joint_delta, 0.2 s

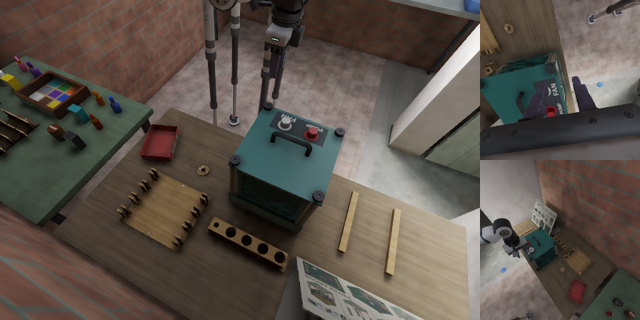R joints -107 105 70 112 68 102 80, 521 310 359, 0 0 -100, -100 0 0, 41. Torso joints 670. Base. Camera 1061 455 748, -50 -22 -84, -44 90 3

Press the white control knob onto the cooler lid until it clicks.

done
